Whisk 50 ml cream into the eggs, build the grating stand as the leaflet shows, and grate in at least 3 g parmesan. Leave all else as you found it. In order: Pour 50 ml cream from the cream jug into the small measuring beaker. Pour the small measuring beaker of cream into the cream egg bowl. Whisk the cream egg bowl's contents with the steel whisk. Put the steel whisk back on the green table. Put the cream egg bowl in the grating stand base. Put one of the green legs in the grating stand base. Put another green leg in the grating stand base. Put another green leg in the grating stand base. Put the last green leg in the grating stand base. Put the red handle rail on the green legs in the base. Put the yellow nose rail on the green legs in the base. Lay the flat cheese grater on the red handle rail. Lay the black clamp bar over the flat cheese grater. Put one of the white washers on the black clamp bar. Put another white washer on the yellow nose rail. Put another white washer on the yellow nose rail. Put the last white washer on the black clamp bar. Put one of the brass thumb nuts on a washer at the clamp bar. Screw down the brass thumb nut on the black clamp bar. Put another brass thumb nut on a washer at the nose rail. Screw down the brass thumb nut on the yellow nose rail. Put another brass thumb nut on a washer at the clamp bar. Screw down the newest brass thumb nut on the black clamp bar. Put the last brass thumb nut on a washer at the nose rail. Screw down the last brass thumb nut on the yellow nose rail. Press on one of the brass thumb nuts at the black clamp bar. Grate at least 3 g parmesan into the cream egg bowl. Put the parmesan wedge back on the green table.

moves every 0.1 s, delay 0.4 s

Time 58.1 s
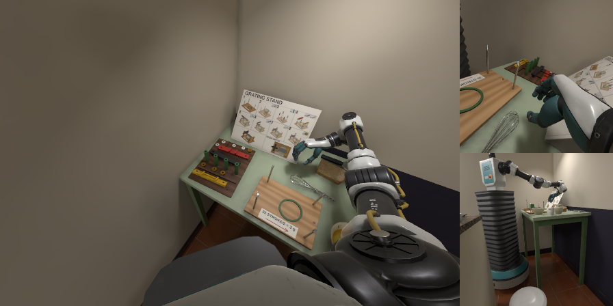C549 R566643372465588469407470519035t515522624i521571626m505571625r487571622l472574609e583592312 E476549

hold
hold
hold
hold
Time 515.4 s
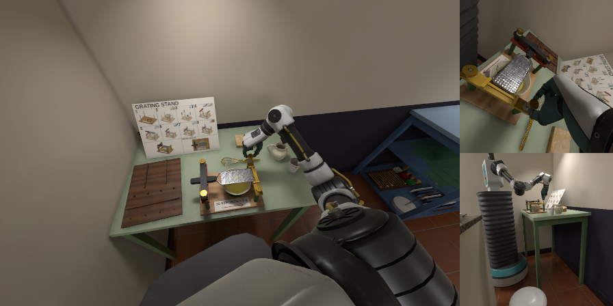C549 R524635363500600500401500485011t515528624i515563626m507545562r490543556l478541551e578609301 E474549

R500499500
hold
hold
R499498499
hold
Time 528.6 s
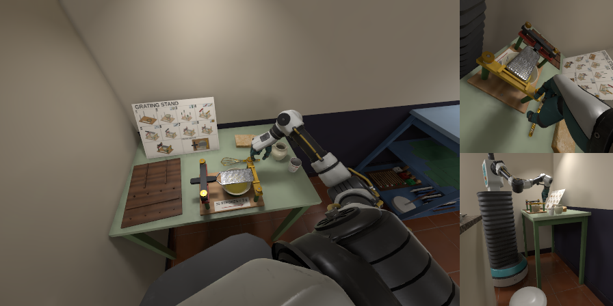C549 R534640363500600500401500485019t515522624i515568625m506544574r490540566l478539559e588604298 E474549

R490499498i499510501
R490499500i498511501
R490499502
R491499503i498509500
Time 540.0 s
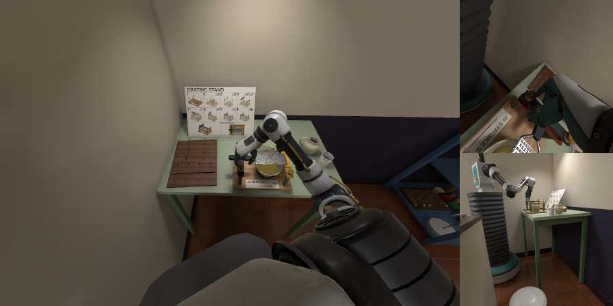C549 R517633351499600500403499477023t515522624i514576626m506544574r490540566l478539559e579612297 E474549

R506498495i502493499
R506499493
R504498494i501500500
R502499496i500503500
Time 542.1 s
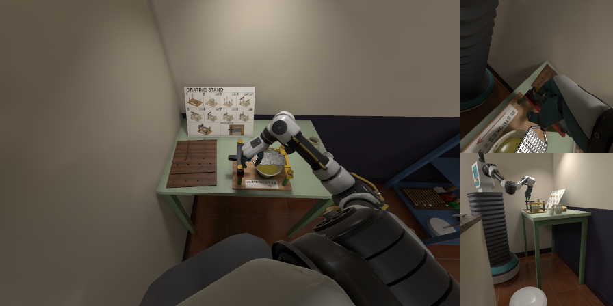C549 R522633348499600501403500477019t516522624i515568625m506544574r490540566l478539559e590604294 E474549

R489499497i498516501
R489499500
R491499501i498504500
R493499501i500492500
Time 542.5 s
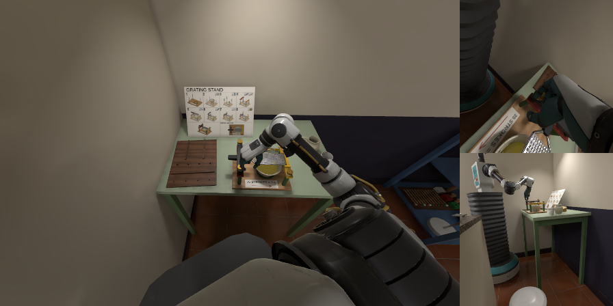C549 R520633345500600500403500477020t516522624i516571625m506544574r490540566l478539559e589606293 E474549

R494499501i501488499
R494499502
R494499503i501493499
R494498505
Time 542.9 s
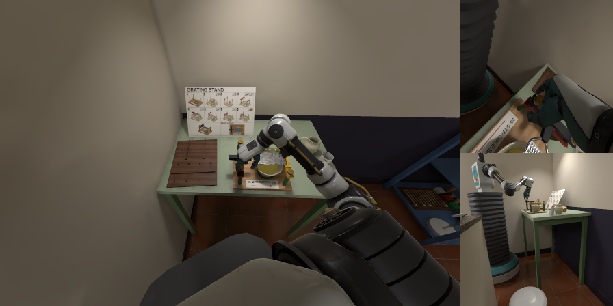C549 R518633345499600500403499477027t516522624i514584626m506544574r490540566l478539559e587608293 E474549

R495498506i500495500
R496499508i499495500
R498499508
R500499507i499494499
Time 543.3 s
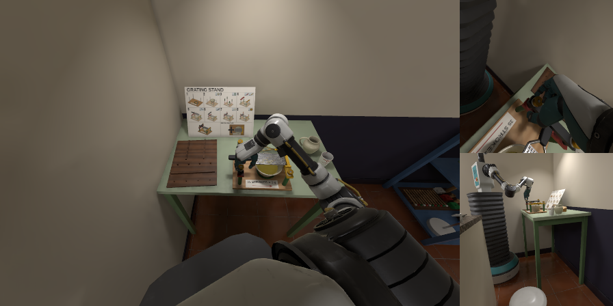C549 R516633346499600500403499477022t515522624i516574626m506544574r490540566l478539559e583611294 E474549

R501499507i500494499
R502499507i500493498
R504499506
R505499505i501492498
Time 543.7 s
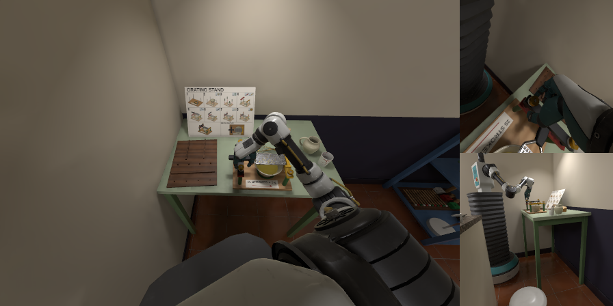C549 R515633348499600500403499477022t515522624i515574626m506544574r490540566l478539559e579613295 E474549

R506499504
R506498502i501492499
R507498501
R508499500i502491499
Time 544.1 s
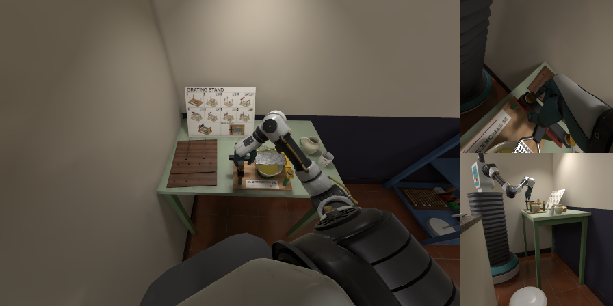C549 R516633351499600500403499477022t516522624i514573625m506544574r490540566l478539559e578613296 E474549

R508499498
R507499496
R507498495
R506499493i501498500
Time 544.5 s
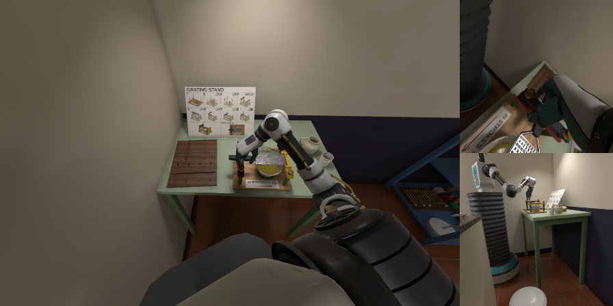C549 R518633352499600500403499477020t516522624i514570625m506544574r490540566l478539559e580611297 E474549

R505499493i501502501
R503499494i500503501
Ri500505501
Ri499506501
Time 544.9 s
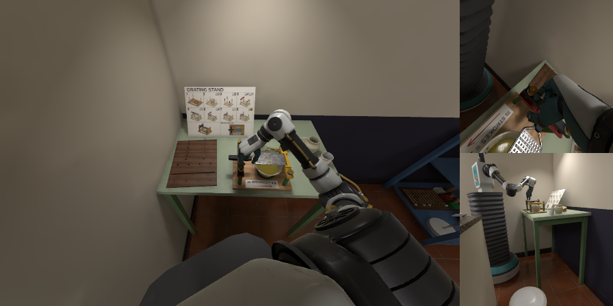C549 R520633352499600500403499477017t516522624i516564624m506544574r490540566l478539559e583609296 E474549

Ri499507501
Ri499508501
Ri499509501
Ri499509501
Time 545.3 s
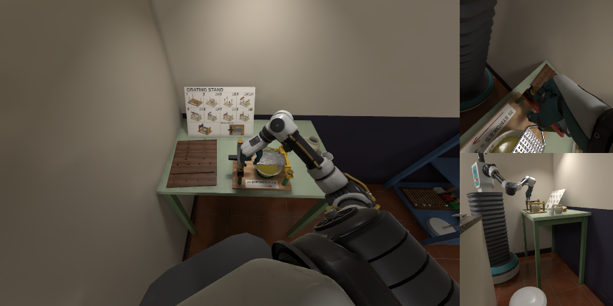C549 R522633350499600500403499477018t516522624i516566625m506544574r490540566l478539559e586607295 E474549

Ri499510501
R498499497i499511501
R499499495i499512501
R499499492i499512501
R498499491i499512501
R497499490i499512501
R496500490i499513502
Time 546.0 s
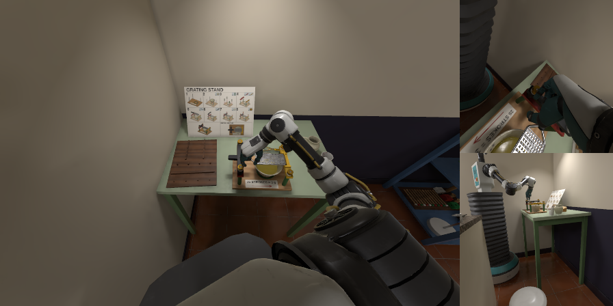C549 R522633350499600500403500477019t516522624i515568625m506544574r490540566l478539559e587606295 E474549

R494500490i500514502
R493500490
R492500492i500516501
R490499494i499517501
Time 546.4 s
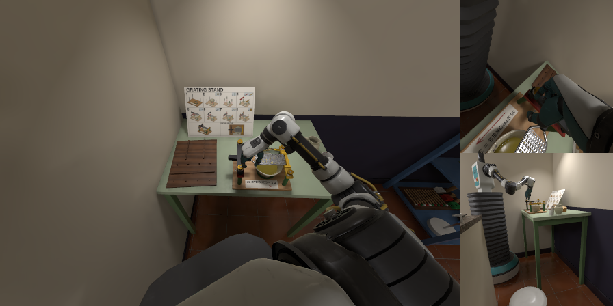C549 R522633348499600501403499477019t516522624i515568625m506544574r490540566l478539559e589605294 E474549

R489499496
R489499498
R490499500i498509499
R492499502i499498499
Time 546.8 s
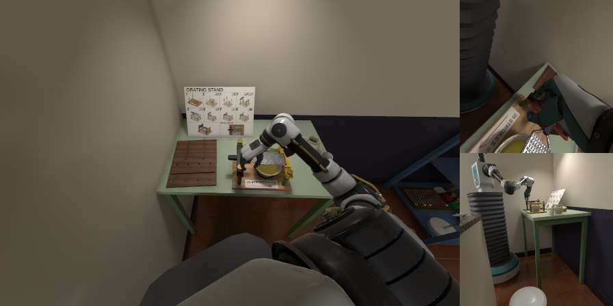C549 R521633346500600500403500477019t516522624i516569626m506544574r490540566l478539559e590605293 E474549

R493499501i500490499
R494499502i501489500
R494499502i501492500
R494498504i501493500
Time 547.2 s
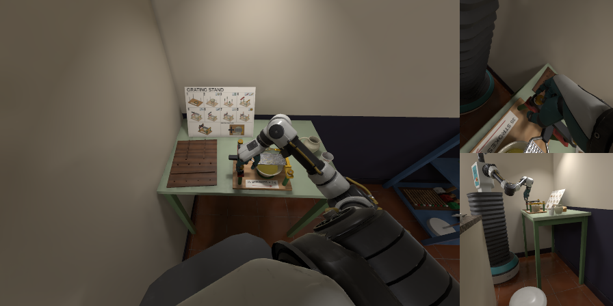C549 R519633345499600500403499477027t516522624i514584626m506544574r490540566l478539559e588608293 E474549

R495499505i500494499
R496499507i500494499
R497499508i499495499
R498499509
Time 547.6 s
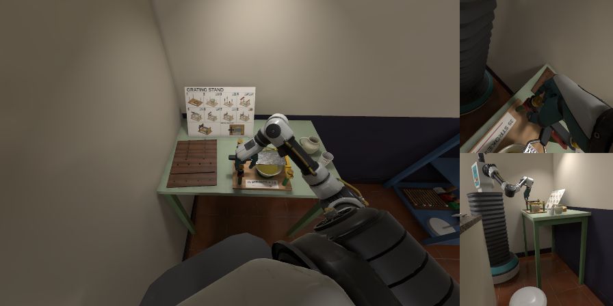C549 R516633346499600500403499477023t515522624i515575626m506544574r490540566l478539559e583611294 E474549

R500499508i499494499
R502499507i500493499
R503499506
R504499505i501492499
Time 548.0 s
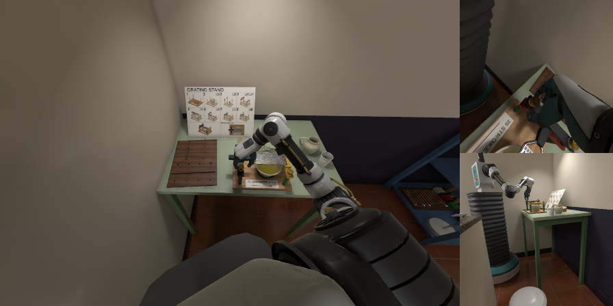C549 R515633348499600500403499476022t516522624i515573625m506544574r490540566l478539559e579613295 E474549

R505499504i501492499
R506498503
R507498502
R508498501i502491499
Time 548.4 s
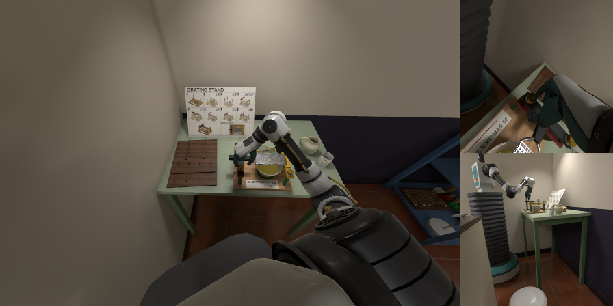C549 R516633350499600500403499477021t516522624i514573625m506544574r490540566l478539559e578613296 E474549

R508499500i502490499
R507499497
R507499496
R507499494i502495499
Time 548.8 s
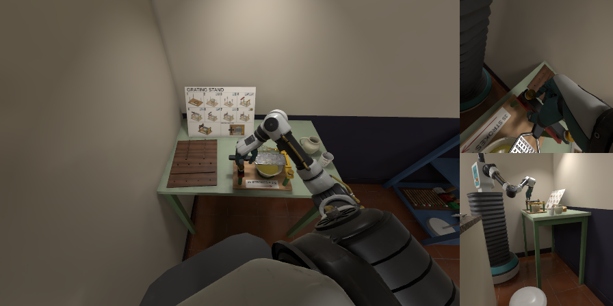C549 R518633352499600500403499477021t516522624i514572625m506544574r490540566l478539559e579612297 E474549

R506499493
R505499493i501501500
Ri500504500
R500499497i499505501
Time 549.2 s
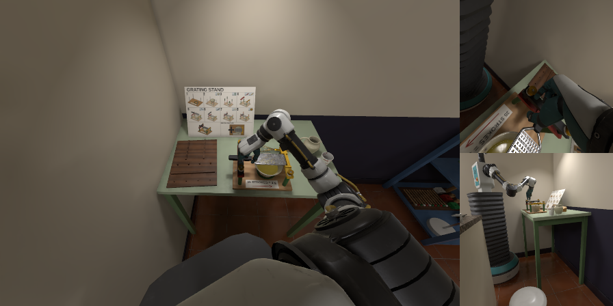C549 R520633352499600500403499477017t516522624i516564625m506544574r490540566l478539559e583609296 E474549

Ri499506501
Ri499507501
Ri499508501
Ri499509501
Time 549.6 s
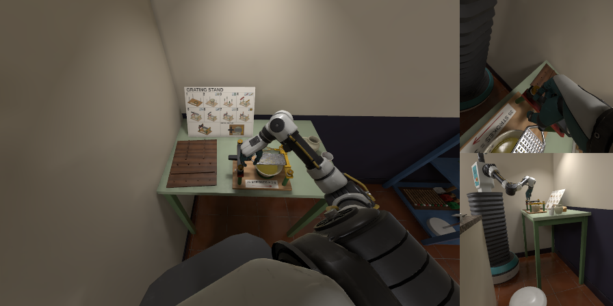C549 R522633350499600500403499477017t516522624i516565624m506544574r490540566l478539559e586607296 E474549

Ri498510502
R498499499i498511502
R499499496i498512502
R499499494i498512501
R498499492i499512501
R497499491i499512500
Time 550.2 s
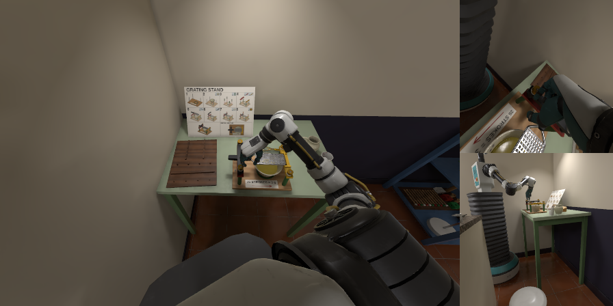C549 R522633350499600500403499477018t516522624i516567625m506544574r490540566l478539559e586607296 E474549

R496499490i500513501
R495499490i500514501
R494500490
R492500491i500516501
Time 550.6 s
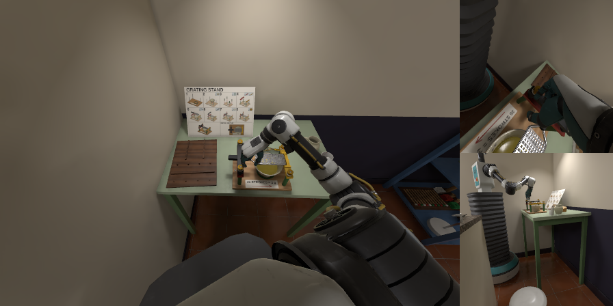C549 R522633348499600501403499477019t516522624i515568625m506544574r490540566l478539559e589605294 E474549

R491500493
R490499496i499516501
R490499497
R490499499i498514500
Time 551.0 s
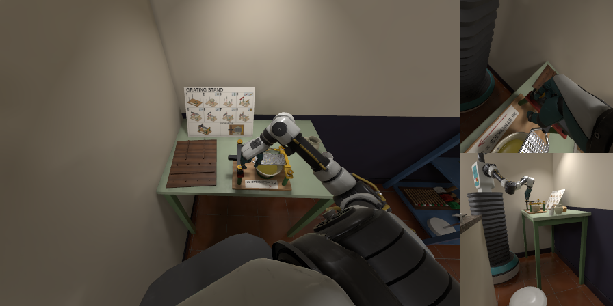C549 R522633346499600500403500477019t516522624i516568625m506544574r490540566l478539559e590604294 E474549

R491499501i498505500
R492499502i499492500
R493499502i500488500
R494499502i501489499
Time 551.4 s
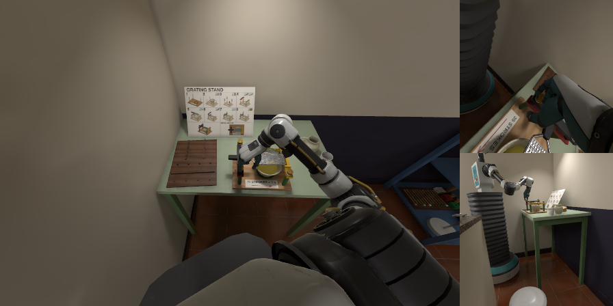C549 R519633345499600500403499477027t516522624i515584626m506544574r490540566l478539559e588607293 E474549

R494498503i501492499
R494498504i501493499
R495498506i500493499
R497499507
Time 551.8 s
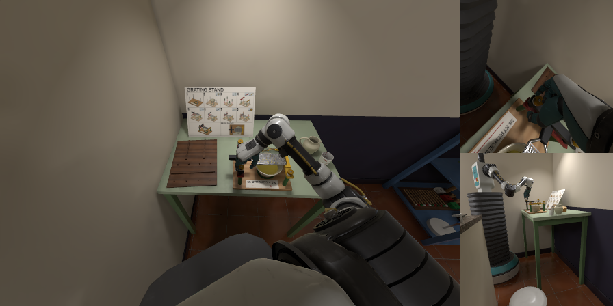C549 R517633345499600500403499477023t515522624i514577626m506544574r490540566l478539559e584611293 E474549

R498499508i499494499
R500499507
R501499507i500493499
R503499507
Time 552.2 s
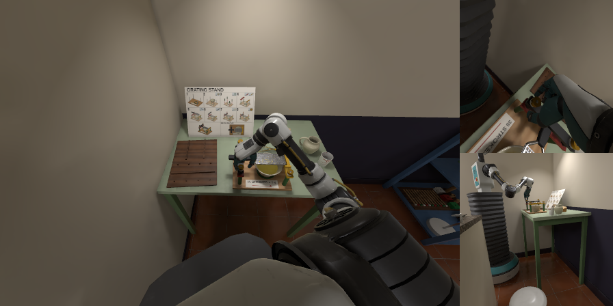C549 R515633347499600500403499477022t515522624i515574625m506544574r490540566l478539559e581613295 E474549

R504499507i501492499
R505499506i501491499
R506499504
R506499502i501491499
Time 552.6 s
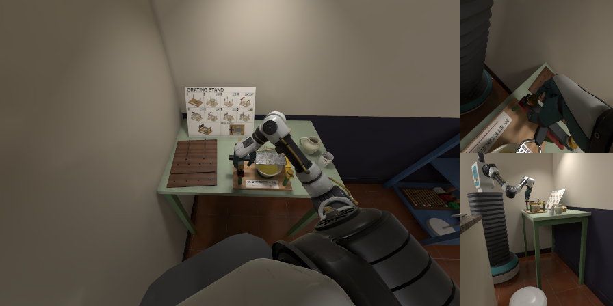C549 R515633349499600500403499477022t515522624i514574625m506544574r490540566l478539559e578613296 E474549

R507498501
R507498500i502491499
R507499498
R507499496i502496499
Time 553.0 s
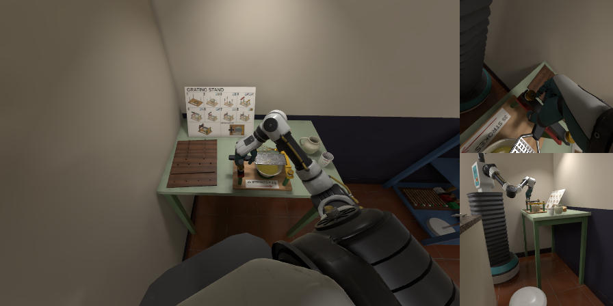C549 R517633351499600500403499477022t516522624i514573626m506544574r490540566l478539559e578613296 E474549

R507499495
R506499494i501500500
R505499494i500503501
R503499494i499505501
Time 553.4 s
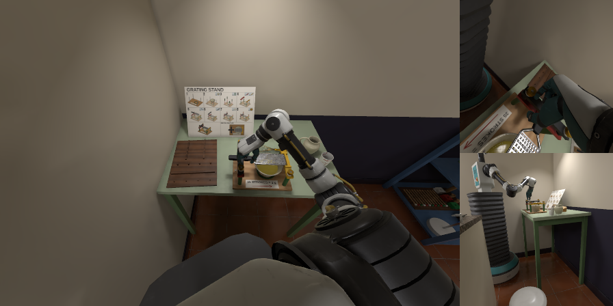C549 R519633352499600500403499477018t516522624i515565625m506544574r490540566l478539559e582610296 E474549

R501499495i499506501
Ri499507501
Ri500507501
Ri500508501
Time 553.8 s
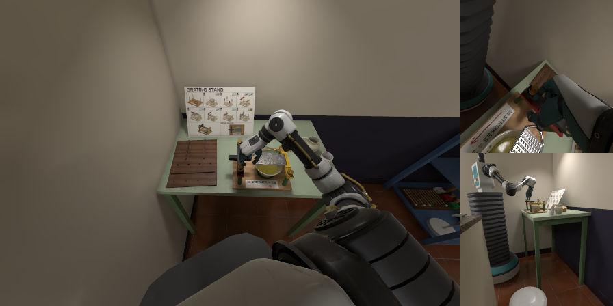C549 R521633351499600500403499477017t516522624i516565624m506544574r490540566l478539559e586607296 E474549

R499498499i500509501
R502489501i499510502
R505478504i499511502
R505477504500500500500
Ri500499499
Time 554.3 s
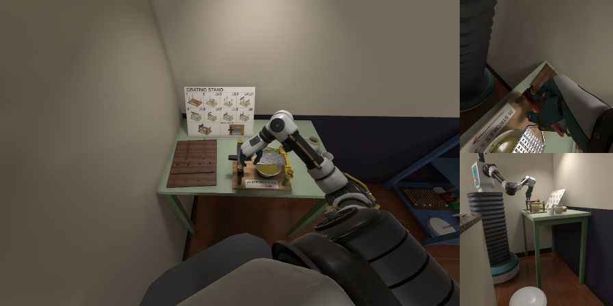C549 R522633350499600500403499477018t516522624i516567625m506544574r490540566l478539559e586607295 E474549

R501496500i500495499
hold
hold
hold
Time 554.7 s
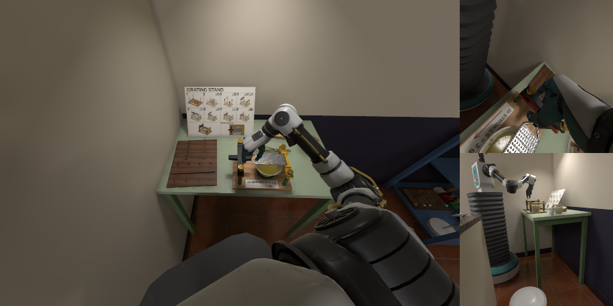C549 R524627352499600500403499477023t516522624i515577627m506544574r490540566l478539559e589602298 E474549

Rt499494501i500507501m499501505r500499503
Rt499483502i500519502m498507528r500498518l501498510
Rt500472500i502525500m497534546r497519546l500505533
Rt500472497i505522498m497556542r496556552l496534547
Ri506516497m499547523r496561536l491562533
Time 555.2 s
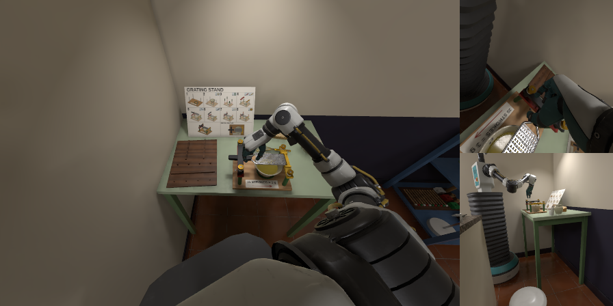C549 R524627352499600500403499477023t515521625i515574626m506544575r490540566l478539559e590602298 E474549

Rm501528504r500548509l493558510
Rm501514500r501521498l497534494
Rr501509498l500512494
hold
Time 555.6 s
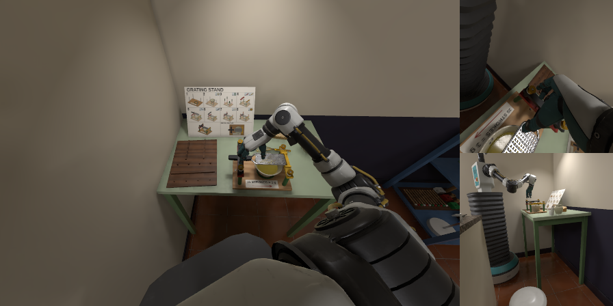C549 R524627352499600500403499477085t515493624i518600626m503585624r487572621l476555603e590602298 E474549

hold
hold
R499499500500501500500t500502501i500499500m500499500r500499500l500501500
R499499500500508500500t500506502i500495501m500495500r500495500l500499501
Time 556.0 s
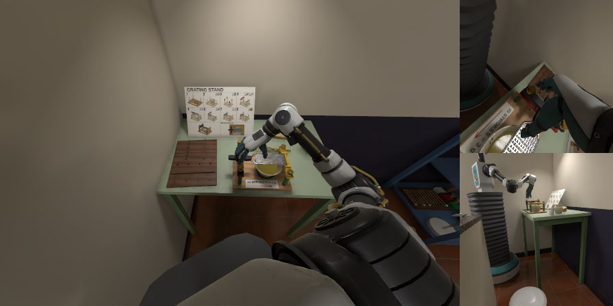C549 R524627352499600500403499477096t515488623i521604625m504606626r487606622l472602604e590602298 E474549

R499499501501515499500
R499499501501520499500i500500499m500496500r500496500
R499499501501521499500t500504501i500506499m500501500r500498500
R499500501501522499500t500508501i500504499m501500500
R498500502501522499500t501500500i500505498m500500499
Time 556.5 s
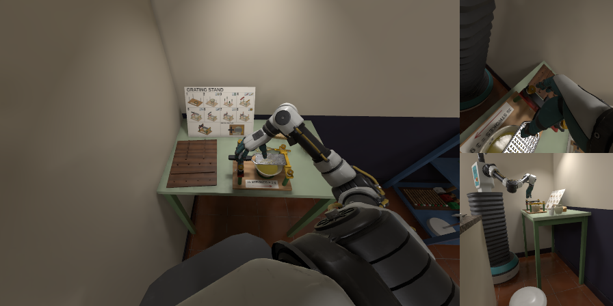C549 R524627352499600500402499480096t515490623i521600626m504605625r487605622l472602604e591601298 E474549

R498500503501522500500t500503501i500501500m500497500
R498500503501521500500t500496499i500500499
R499500502501521499500t500502500i500499500m500499500
R499500501501520499500t500506500i500496501m500499500
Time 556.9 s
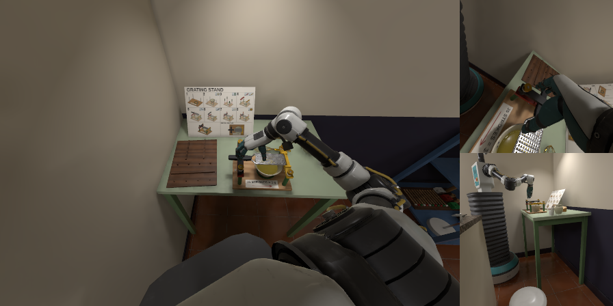C549 R524627353501600501401501510088t515498625i521600626m504602625r487600622l472599605e598596293 E474549

R498499501501514499500t500498499i501500500m500501500
R498499500i500500499m500501500
Rt500494499i500501499m500501500
Rm500499500
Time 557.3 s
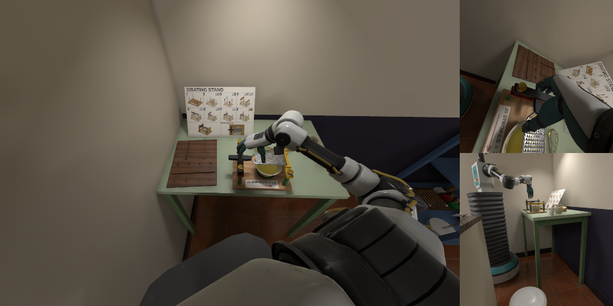C549 R524628354502600502407501537087t515497625i521600626m504600625r487600622l472599605e601595290 E474549

R498499500500500500500m500499500
B502497497
B508487489
B517473478
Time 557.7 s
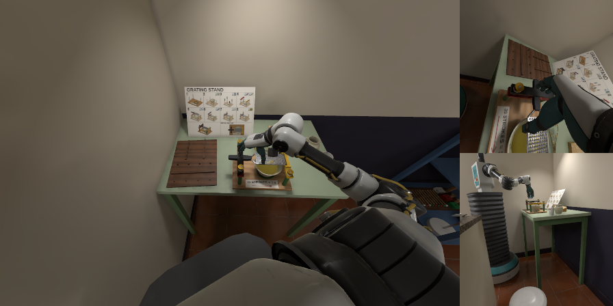C549 R524628354502600502411501545089t515495624i521599625m504600625r487600622l472599605e601596289 E474549

B524460468
B528453462
B530450460
B528454463
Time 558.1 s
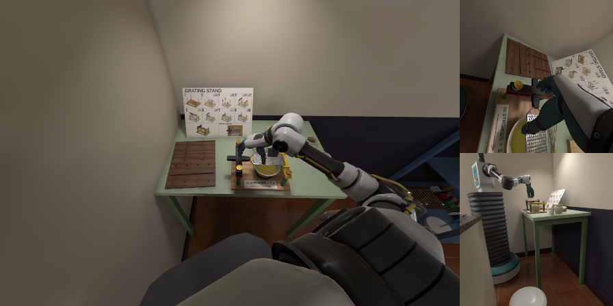C548 R525627356503600503411501545090t515494624i521599625m504599625r487600622l472599605e603596292 E474549

B522463470
B515476480
B506490491
hold
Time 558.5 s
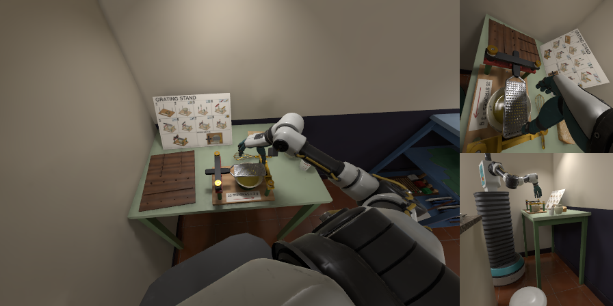C549 R524628354502600502411501545090t515494624i521599625m504599625r487600622l472599605e598596287 E474549

hold
R499499500
hold
hold
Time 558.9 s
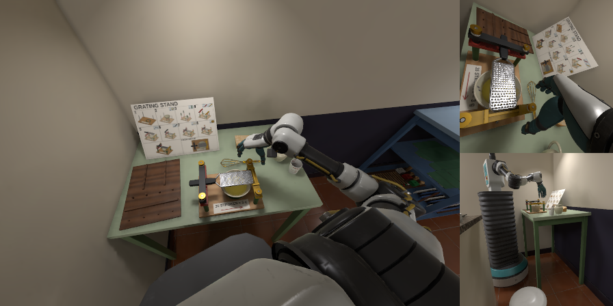C549 R523628352502600502411501545090t515494624i521599625m504599625r487600622l472599605e599597287 E474549

hold
hold
hold
hold
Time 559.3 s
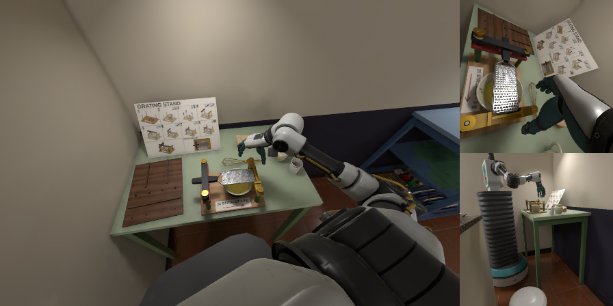C549 R524628355502600502411501545090t515494624i521599625m504599625r487600622l472599605e601596289 E474549

hold
R499499502500501500500
R500502509500507500500
R500504518501515499500
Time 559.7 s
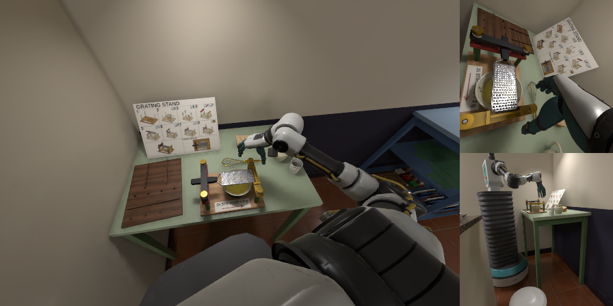C549 R524628354502600502411501545090t515494624i521599625m504599625r487600622l472599605e601596289 E474549

R500507529501520499500
R499509538501521499500
R500511545501520499500
R500513548501520499500
